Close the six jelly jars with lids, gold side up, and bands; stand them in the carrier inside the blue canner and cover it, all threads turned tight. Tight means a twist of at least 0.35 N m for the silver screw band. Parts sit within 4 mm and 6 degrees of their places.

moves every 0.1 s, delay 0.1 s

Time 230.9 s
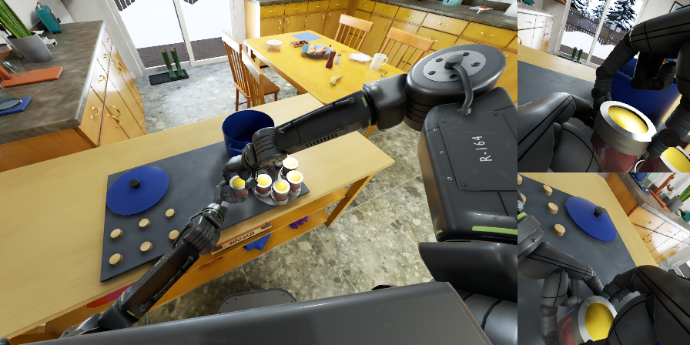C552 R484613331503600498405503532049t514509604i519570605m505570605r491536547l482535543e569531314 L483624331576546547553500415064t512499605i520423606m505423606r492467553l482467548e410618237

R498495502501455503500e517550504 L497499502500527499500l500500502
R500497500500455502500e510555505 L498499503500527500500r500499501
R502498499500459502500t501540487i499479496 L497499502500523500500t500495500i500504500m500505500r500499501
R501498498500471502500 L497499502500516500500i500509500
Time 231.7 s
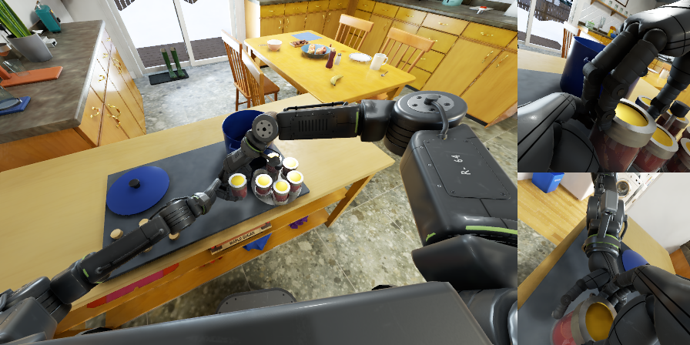C552 R483612331500600499404500473049t513509604i520570605m505571605r491536547l482535543e572549316 L482624331587545517519500402051t512493605i520429606m505430606r492466555l482467550e393602250

Lt501482498i499508499m500508498r500500499l501500499
Lt503465492i499516498m500516496r500500497l501500498
Lt504458487i498521496m500520494
Lt503466491i499517497m500517495l501500498
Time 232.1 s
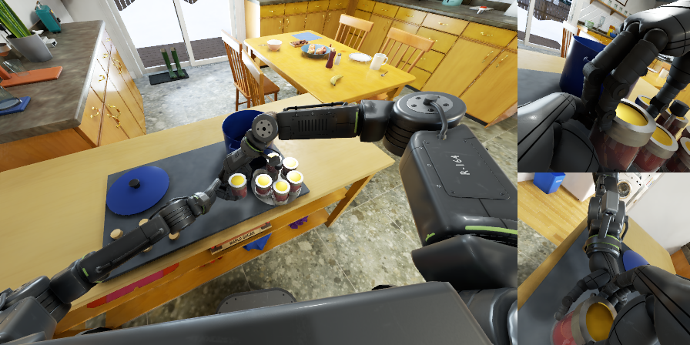C552 R483612331500600499404500472049t512509604i520570605m505571605r491536547l482535543e572549316 L482624331587545517519500402046t513489605i520430605m506431605r492466553l483467548e393602250

Lt502471493i499517498m499517496r500500498l500500498
R501499499500506500500 L501499498500497500500t501478496i499513499m499513498r500500498
R501499499500519500500 L502499497500489500500t500485498i499509500m499509499r500500498l500500498
R501499499500533500500e503469497 L502499496500481500500t500489499i500507500m500507499r500500498l500500498
R500499499501543500500 L502499495500475500500t500492499i500506499m500506499r500500498
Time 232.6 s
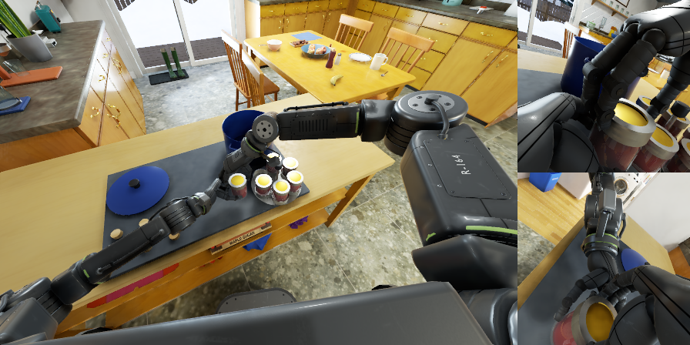C552 R483612331500600499402500482049t511509604i521570605m505571605r491536547l482535543e573546315 L482624331586545521524500403047t512490605i520430606m505430606r492466551l482467546e396606246

R501499498501547500500t504538489i497481497m500479495e491452496 L502499495500472500500t501495499i500505499m500505499l500499498
R501499497500549500500 L502499495501470500500t501493499i500506499m500507499r499499499
R500499497499551501500 L502499495501469500500t501488499i500509499m500509498e560536469
R499499499500555502500m500479494 L502498496501467500500t501482498i500510499m500510498l500499499e567533471
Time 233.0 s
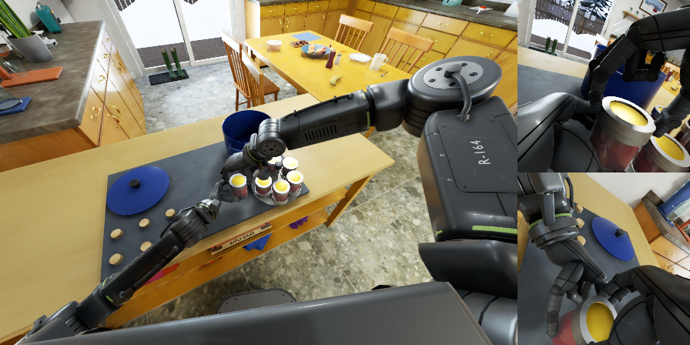C552 R484612331502600499405502530049t511509604i521570605m505571606r491536547l482535543e571535315 L483624331577546544550500413049t512492604i520430605m505431606r492466549l482466544e411618237

R499498500501560502500t505538489 L502498496500464500500r500499499e574528474
R499498501502562502500i497480497 L502498496500463500500t502483499i499507500m500507499e574522480
R499498501502559502500 L502498495500465500500t502485499i499506500r500499499e562514492
R499498500502549501500e469507507 L502498496501471500500t502491500i500503500m500504500e548508499
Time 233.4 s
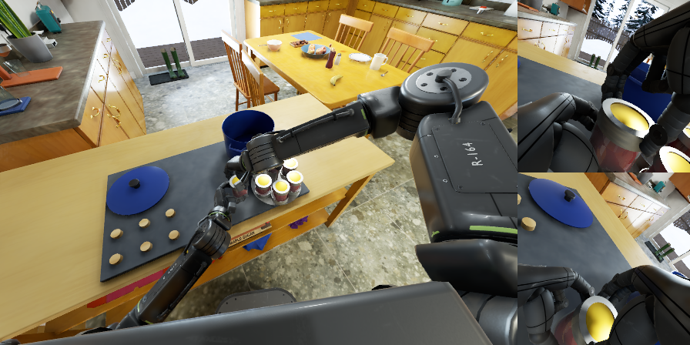C552 R483612331500600498439501579049t511509604i521570605m505571605r491536547l482535543e566540316 L482624331556546569577500436048t511492604i520432605m505432605r492465548l482465543e431626230

R499498500501532501500t505539488 Lt501498500i500501500m500501500r500500501
R499498500501511500500 L501499498500494499500t500501500i500499500m500500499
R500499499501488500500 L500499499500507499500t501502500i500499500m500499500
R500499499501469500500e520493496 L498500500500518500500t501502500i500498500m500499500
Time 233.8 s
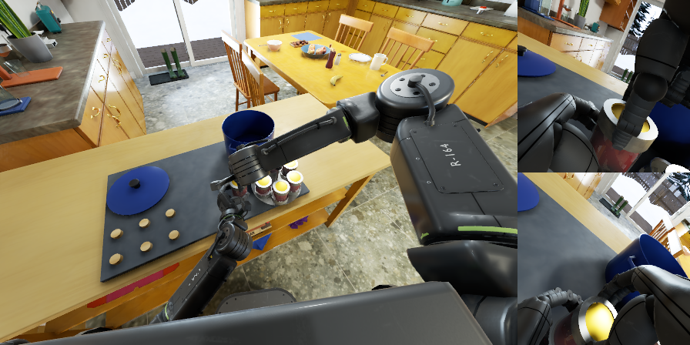C552 R483612331499600499467500594049t512509604i520570606m505571605r491536547l482535543e562541317 L482624330543545578588500452051t511493604i520430605m505430605r492465549l482465543e437626230

R501499499500453500500 L497500501500527500500t500503500i500498500m500498500e444488511
R500499499500444500500t504540487i498479496m500478494 L497500502500533500500t500506500i500493500m500494500r500500501l500500501
R500498498500440500500e513475492 L497499502500535500500t501504500i500494500r500502503l501502502
R500498498500440501500 L497498502500535500500i500496500l500502505
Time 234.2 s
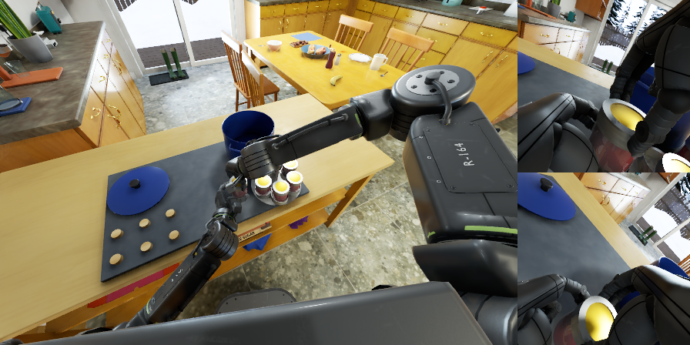C552 R483613331501600499428502569049t513509604i520570605m505571605r491536547l482535543e569537315 L482624331562546564572500430059t511497605i520425606m505426606r492465549l482465544e419622234

R500496500500446502500e496478496 L496498502500532500500t501500500r500502503l500501503
R499495503501451503500e507510500 L496498501500529500500r500500502l500500502
R498494503501455503500e517543503 L496499502500527500500r500500502l500500501
R499496501500455503500e513556505 L498499502500527500500l500500501
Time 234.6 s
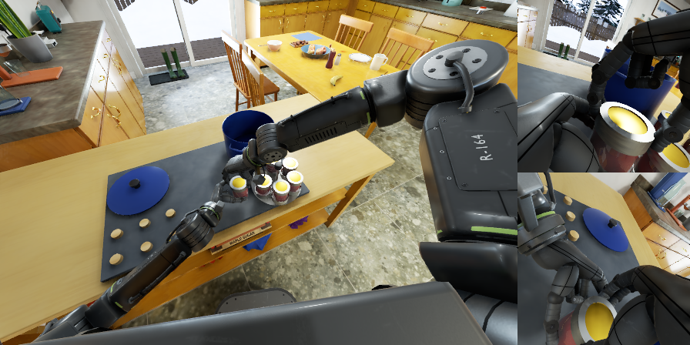C552 R483613331502600499402502519049t513509604i520570605m505571605r491536547l482535543e571535315 L483624331579545540545500411062t512498604i520423605m505424606r492467553l482467547e403612242

R501497499500457502500 L498499503500525500500t500497500i500503500m500503500r500499503l500500503
R501498498500467502500 L497499502500519500500t500495500i500504500m500505500
R501498498500479501500t502540488m501479494 Li500504500
Lt500495500i500504500m500505500
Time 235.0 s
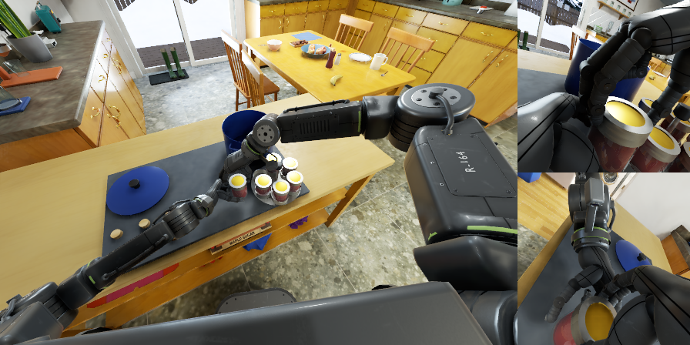C552 R483612331501600499403500478049t513509604i520570605m505571605r491536547l482535543e572548315 L482624331587546520522500402056t512495605i520426605m505427606r492466555l482467550e393602249

R501499498500499500500 L500499498500500500500t500496500i500504500m500504500
R501499499500514500500 L502499497500492500500t501500500i499500500m500501500
R501499499500529500500 L502499497500484500500t501486499i499506500m500507499r500500499l501500499
R500499499501540500500e500458496 L502499496500478500500t503469494i499515499m500515496r500500497l501500498
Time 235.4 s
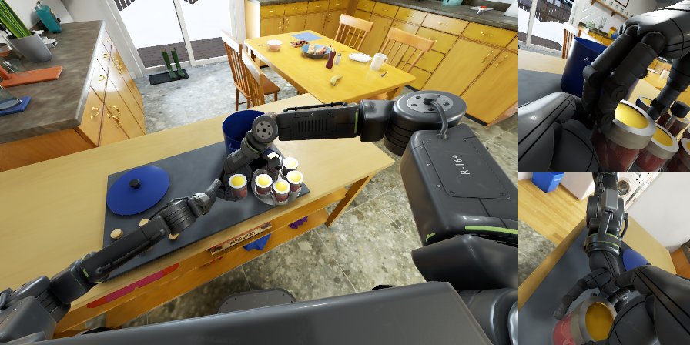C552 R483612331501600499402501479049t512509604i520570605m506571605r491536547l482535543e573546315 L482624331587546521523500403051t512493604i520429605m505429606r492466556l482467550e395605248

R501499498501545500500 L502499495500474500500t504455485i498523496m499523493
R501499497500547501500t503539488i498481496m499480494e491461497 L502499495500471500500t504462488i498520496m499521493l501500498e548539470
R501499497499549501500 L501499496500469500500t503466491i498519497m500520495r500500498l500500498
R500499498499553502500 L501499496500468500500t502474494i499515498m500516496r500500498
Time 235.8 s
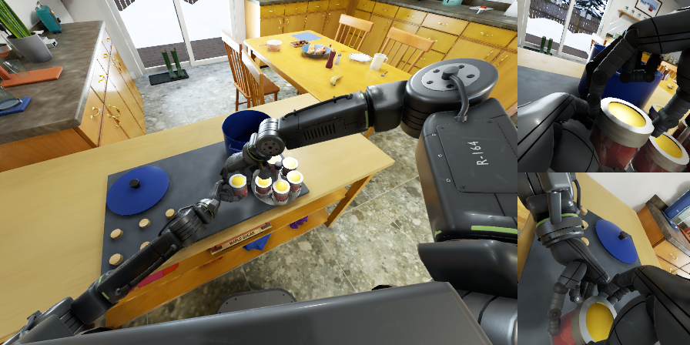C552 R483613331502600500403502525049t512509604i520570605m506571605r491536547l482535543e571534315 L483624331578546542547500412047t512489605i519430605m505430605r492466553l483467548e408616239

R499498500501558502500 L502499497500465500500t502481497i500510499m500511498r500500498l500500498
R499498501502563502500t506539488i497480497m500478494e484524508 L503498496501464500500t502485498i500506499m500507499r500500498l500500498
R499497501502561501500 L503498496501464499500t502488499i500503500m500505499r500500498
R499497500502555501500e467508507 L503498496501468499500t503491500i500502500m500504500r500500498l500499498e565513488
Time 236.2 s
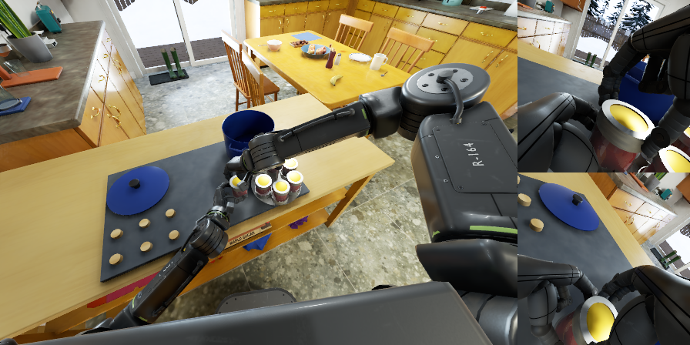C552 R483613331500600498434501575049t511509604i520570605m506571605r492536547l482535543e567541316 L482624331559546567575500434048t511492604i520432605m505431605r492466551l482467546e429625230

R499498500501539501500 L502499496500477499500t503493500i499501500m500504500r500499498
R500498500501523500500 Lt503491500i499502500
R500498500501511500500 L501499498500494500500t504486499i499505500m499507499
Lt504478497i499510499m499511498
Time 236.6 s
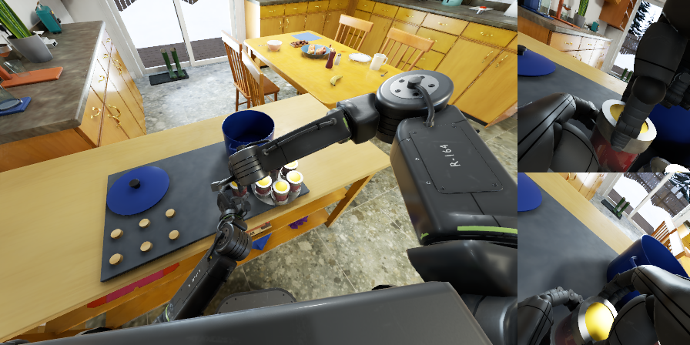C552 R483613331499600499469500595049t513509604i520570605m506571605r491536547l482535543e561541318 L482624330541545579589500454049t511492605i520430606m506430606r492465549l482466544e440627229

Lt504472494i499513498m499515496r499499499l500499499
hold
Lt503480497i499510499m499511498r500499499
R500499499500499500500 L500500499500501500500t501493500i499503500m500504500r501500500
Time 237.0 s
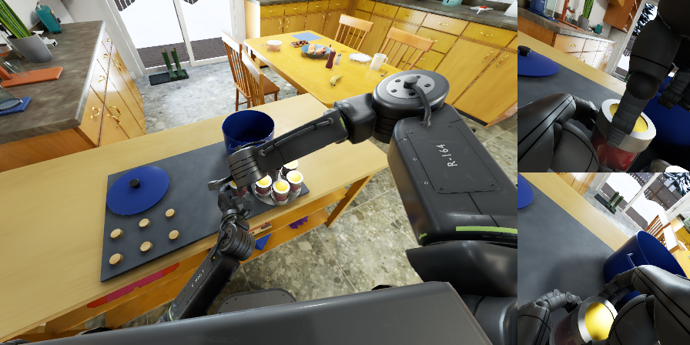C552 R483613331499600500471500596049t513509604i520570605m506571605r491536547l482535543e561542318 L482624330540545579589500455047t512491605i520431605m505431605r491464548l482465543e441627229

R500499499500496500500e501495499 L499500499500502500500t500501500i500499500m500499500r501501501l500501501
R500499499500483500500 L498500500500510500500t500501500i500499500m500499500
R500499499501466500500 L498499501500520500500t500502500i500498500m500498500
R501499499500447500500e531487492 L497499502500531500500t500502500i500498500m500498500e437487513
